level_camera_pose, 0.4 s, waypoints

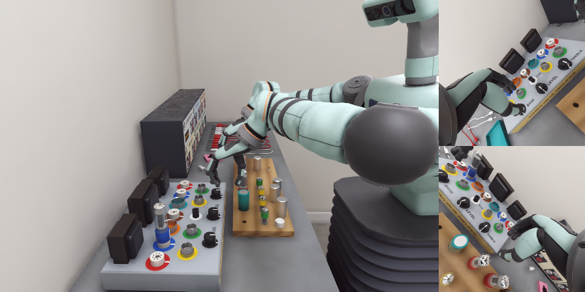R 35 319 796, -1 100 -1, -100 -1 -7, 34, tips 13 16 105, 18 63 105, 4 62 105. L 10 308 590, -1 100 0, 99 1 -13, 34, tips 13 -16 104, 17 -62 105, 3 -62 105. Base. Camera 494, -1 35 94, 100 3 0
R509580449499600499400499493034t500500500i500500500m500500500 L502577398499600500599501487034t500500500i500500500m500500500 B500500500

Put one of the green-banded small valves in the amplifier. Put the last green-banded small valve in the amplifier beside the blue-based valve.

R511578455500600500400500502034 L509578400499600500600501496034
